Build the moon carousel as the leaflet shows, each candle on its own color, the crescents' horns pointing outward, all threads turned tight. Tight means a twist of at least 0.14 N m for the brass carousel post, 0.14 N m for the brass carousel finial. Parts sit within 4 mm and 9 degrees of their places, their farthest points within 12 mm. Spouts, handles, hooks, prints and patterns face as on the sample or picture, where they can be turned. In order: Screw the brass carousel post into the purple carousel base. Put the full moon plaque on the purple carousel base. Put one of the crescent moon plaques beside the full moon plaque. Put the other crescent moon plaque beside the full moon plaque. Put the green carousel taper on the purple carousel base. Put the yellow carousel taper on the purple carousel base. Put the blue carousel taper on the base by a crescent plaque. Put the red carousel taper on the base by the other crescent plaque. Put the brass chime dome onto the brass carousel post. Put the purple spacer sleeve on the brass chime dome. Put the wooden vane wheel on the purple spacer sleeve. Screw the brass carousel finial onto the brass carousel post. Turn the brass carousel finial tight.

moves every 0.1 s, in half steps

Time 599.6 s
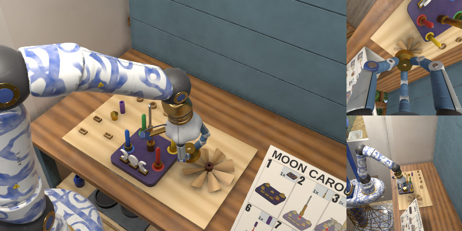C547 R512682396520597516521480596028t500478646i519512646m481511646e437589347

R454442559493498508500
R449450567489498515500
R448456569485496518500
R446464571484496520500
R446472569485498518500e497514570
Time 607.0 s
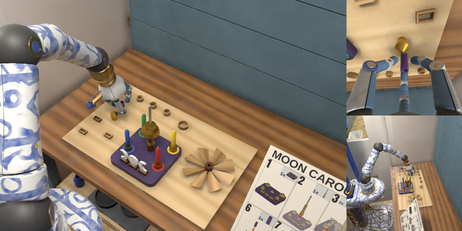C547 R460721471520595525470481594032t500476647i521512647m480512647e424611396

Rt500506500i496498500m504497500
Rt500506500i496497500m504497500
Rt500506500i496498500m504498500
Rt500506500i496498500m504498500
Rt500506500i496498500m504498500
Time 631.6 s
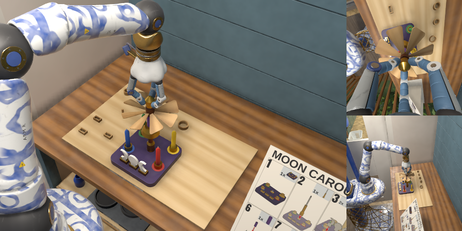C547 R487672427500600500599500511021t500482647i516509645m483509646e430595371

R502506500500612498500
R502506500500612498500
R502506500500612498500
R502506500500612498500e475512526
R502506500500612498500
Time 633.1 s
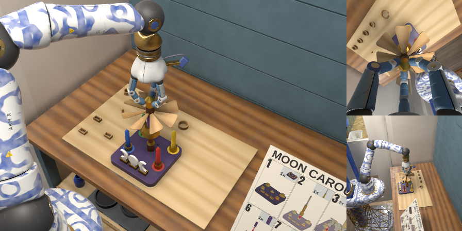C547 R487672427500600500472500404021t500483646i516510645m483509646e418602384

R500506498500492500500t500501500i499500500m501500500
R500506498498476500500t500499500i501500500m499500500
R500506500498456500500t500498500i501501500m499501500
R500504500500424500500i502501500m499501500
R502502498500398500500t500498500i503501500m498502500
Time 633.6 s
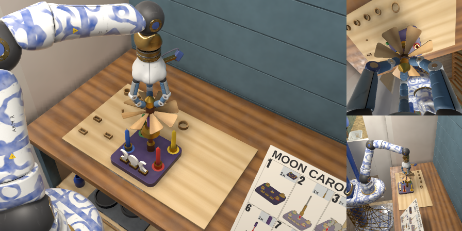C547 R487672427500600500518500402026t500480647i518511646m480510646e421600381

R502502498500388500500t500498500
R500502500500386500500i501500500m499501500
R498502500500386500500i499500500m501500500
R500500500500386500500e518492482
R502500500500386502500t500498500i500500501m501500500
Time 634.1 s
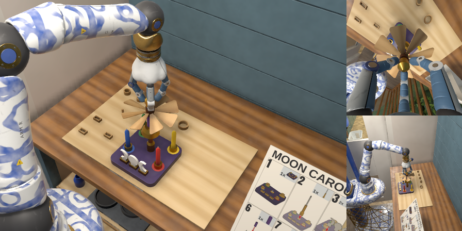C547 R487672427500600500595500469029t500478647i519511646m480511646e428595373

R500502500500384502500m499500500
R500502500500384500500i501500500
R500502500500386500500i501500500
R500502500500386500500
R500502500500386500500
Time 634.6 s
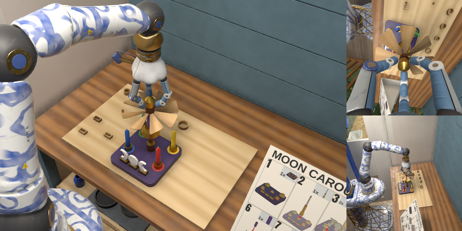C547 R487672427500600500578500562031t500476647i520511646m479511646e433594368

R500502500498386500500m500501500
R500502500498386500500e506500499
R500502500500386502500
R500502500500384502500
R502502500500384500500
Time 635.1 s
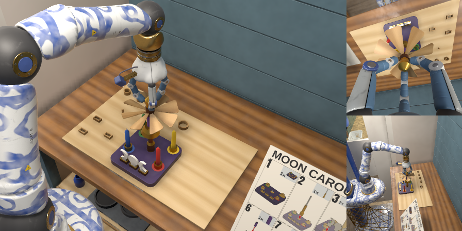C547 R487672427500600500470500595031t500476647i520511646m479512646e435593367

R500502500500386500500
R500502498500386500500
R500502500500386500500
R500502500500386500500
R500502500500394500500
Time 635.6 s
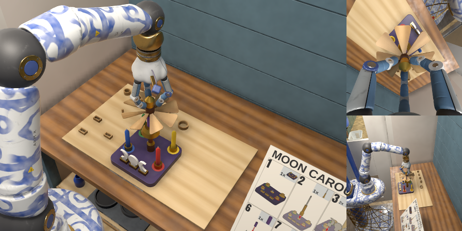C547 R487672427500600500402500519031t500476647i520511646m479512646e438593364

R500502500500434500500
R500502500500476500500
hold
hold
R500502500500504500500t500504500i498499500m502499500
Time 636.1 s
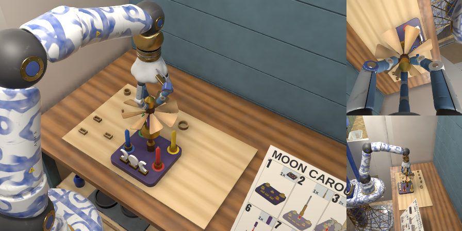C547 R487672427500600500400500499031t500476647i520511646m479512646e438593364

R500502500500506500500t500506500i496498500m504497500
R500502500500506500500
R500502500500508500500t500506500i499499500m504497500
R500502500500522500500t500501500i501500500m504498500
R500502500500542500500t500505497i493496497m506497497e491502506
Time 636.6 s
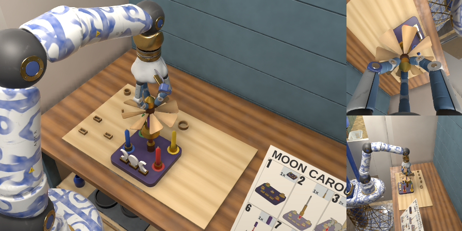C547 R487672427500600500401500514024t500481648i519510647m483510647e438593364

R500502500500572500500t500509495i487494494m510494494
R500502500500600500500t500510495i485493493m510493493
R500502498500612500500m510493494
R500502500500614500500t500511495i484493493m512492494
R500502500500616500500t500512495i483492492m513491493
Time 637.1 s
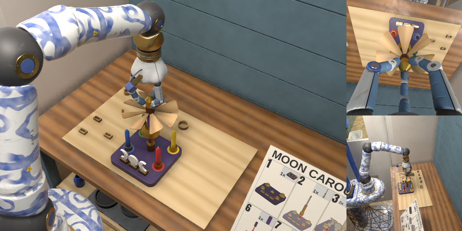C547 R487672427500600500455500589021t500482646i518509646m484509646e436593366

R500502500500616500500t500513494i483492491m514491492
R500502500500614498500
R500502502500614498500e486502511
R500502502500616500500
R500502502500616500500
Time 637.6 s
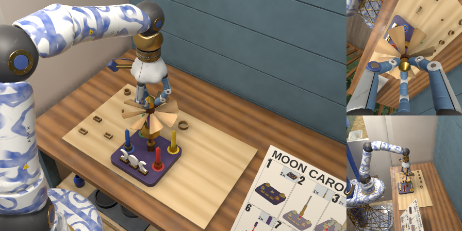C547 R487672426500600500559501581021t500482646i517509646m484509646e433594368

R502500502500614500500
R502500502502614498500
R502502502502614498500e482504512
R502502500500614498500
R502500502500616500500
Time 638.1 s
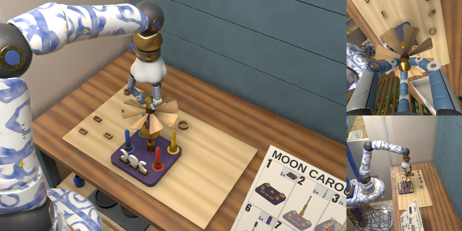C547 R487672427500600500599500486021t500482646i517509646m484509646e430595371

R502500500500616500500
R502500500500616498500e478510521
R502500500500616498500
R502500500500614498500
R502500500500614498500e472518531
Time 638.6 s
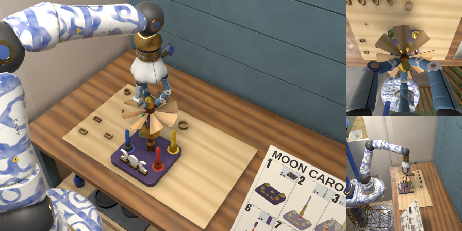C547 R487672427500600500533500406021t500482646i517510646m483509646e424598377

R502500500500614498500
R502500500500606500500
R502500498500566500500i485491492m516492492
R502500498500524500500
hold
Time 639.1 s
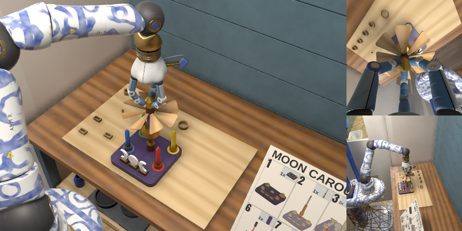C547 R487672427500600500471500404021t500482646i517510646m483509646e419602383

hold
R502500498500496498500t500510495i488493494m512494494
R502500498500490498500t500503498i496497498m504498498
R502500498500474500500t500499500i501500500m499500500
R502500500500454500500t500499500i501501500m499501500
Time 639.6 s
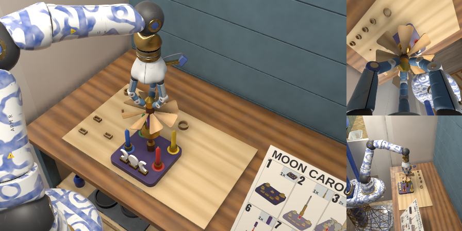C547 R487672427500600500485500401024t500481647i517510646m481509646e420601382

R500500500500424500500t500499500i502501500m499502500
R500502498498398502500t500498500i503501500m500502500
R500502498498388500500t500497500i503501500m499502500e525484474
R500502500500386500500i501500500
R498502500500386502500m500500499
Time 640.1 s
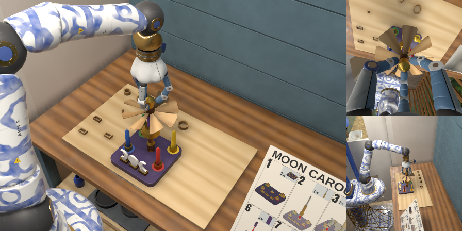C547 R487672427500600500573500432030t500477647i520511646m480511647e426597375

R502502500500386502500t500499500m500500499
R502502500500384500500i500501500m500501500
R500502500500384500500t500499500e513494485
R500502500500386502500
R500502500500386502500i501500501
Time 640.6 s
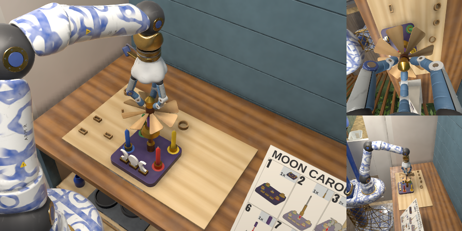C547 R487672427500600500594500534031t500476647i520512646m480512646e431595370

R500502500500386500500i501500500
R500502500500386500500
R500502500500386500500
R500502500500386502500
R500502498498386502500
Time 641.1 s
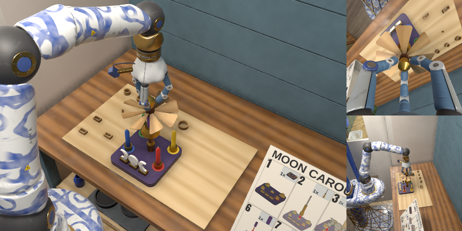C547 R487672427500600500513500599031t500476647i521512646m480512646e435594367

R500502500500386500500e503498497
R500502500500384500500
R500502500500384500500
R500502500500386500500
R500502500500386500500
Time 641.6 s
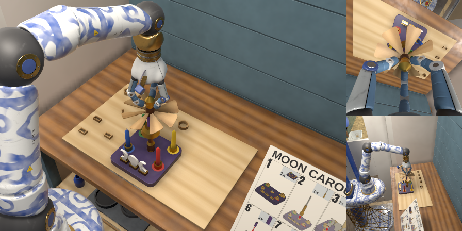C547 R487672427500600500418500558031t500476647i521512646m480512646e437593365

R500502500500386500500
R500502500500394500500
R500502500500434500500
R500502500500476500500
hold
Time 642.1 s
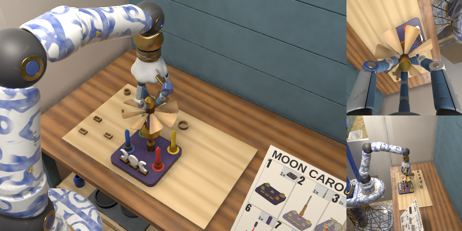C547 R487672427500600500400500499031t500476647i521512646m480512646e438593364

hold
R500502498500504500500t500503500i498499500m502499500
R500502500500506500500t500505500i496498500m504498500
R500502500500506500500t500505500
R500502500500508500500t500505500i496498500m504498500
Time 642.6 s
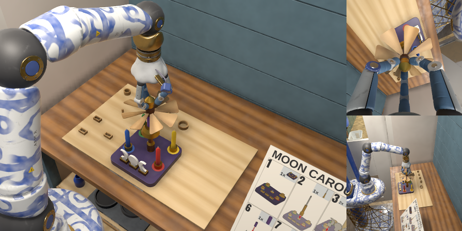C547 R487672427500600500400500503025t500480647i518511647m482511647e438593364

R500502500500522500500t500505500i501500500m499500500
R500502500500542500500t500504498i495497498m505496498
R500502500500572500500t500509495i488494494m512492494
R498502500500600500500t500510494i484492492m515491492e490502508
R498502500500612500500t500508496i486494494m512493494
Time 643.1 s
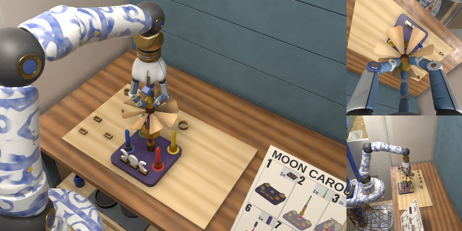C547 R487672427500600500415500553021t500483646i518509646m484509646e437593365

R500502500500614500500t500510496i485494493m512493494
R500502500500614500500t500511495i483494492m514493493
R500502500500614500500t500512494m515492492
R500502500500616500500
R500500502500616500500i482494491e486504511
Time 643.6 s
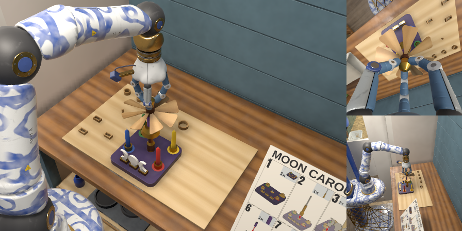C547 R487672426500600500519500598021t500483646i518509646m484509646e435593367

R500500502500614498500
R500502502500614498500
R500502502500616500500
R502500502500616500500
R502500502502614498500
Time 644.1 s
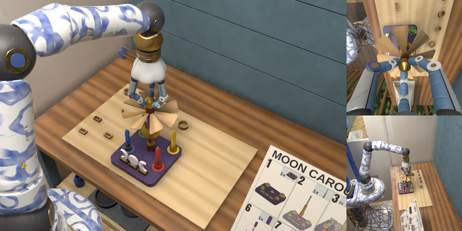C547 R487672426500600500596501529021t500482646i517509646m484509646e432594370

R502500502502614498500e483504514
R502500502500616500500
R502500502500616500500i483495492m516494492
R504500499500614498500
R502500500500614498500e477512524
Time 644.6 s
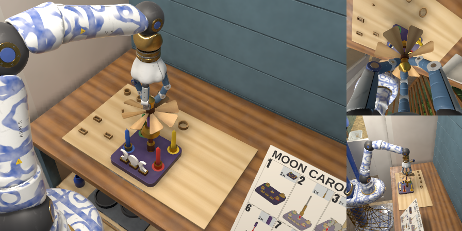C547 R487673427499600500577500437021t500482646i517509646m484509646e427596374

R504500499500616498500
R504500499500616498500
R503500497500614498500
R502500498500606498500
R502500498500566500500
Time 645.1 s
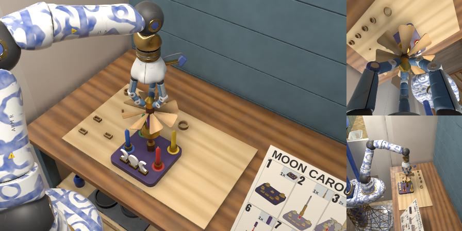C547 R487673427500600500476500403021t500483646i517509646m484509646e420601382

R502500498500524500500
hold
hold
R502500498500496500500t500508496i487496494m513495494
R502500498500490500500t500503499i495499498m504498498e498500500
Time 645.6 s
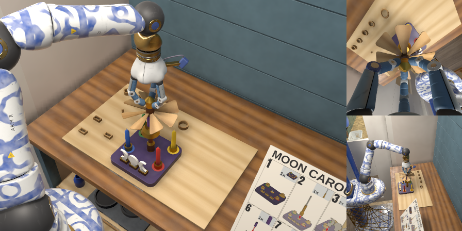C547 R487673427500600500473500404021t500482646i517510646m483509646e420601383

R502500498500476500500t500499500i501500500m499500500
R502500498500456500500t500499500i501500500m499501500
R502500498500424500500t500498500i502500500m499502500
R500502500500398500500t500498500i503501500
R500502500500388500500t500499499i502501500m500502499
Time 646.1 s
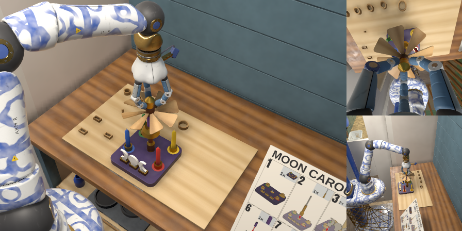C547 R487672427500600500538500407027t500479646i519510646m481510646e423598378

R500502500500386500500t500499499
R500502500500384502500
R500502500500384502500e518492482
R500502500500386500500
R498502500500386500500t500501500
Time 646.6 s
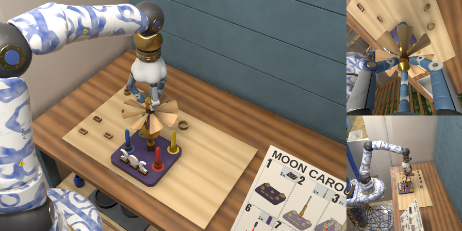C547 R487672427500600500598500480029t500478646i520511646m481512646e429595372

R500502498500386502500t500500501
R502502500500386502500t500499501i500501500m499500501
R500502500500386500500
R500502500500386500500
R500502500500386500500t500499500
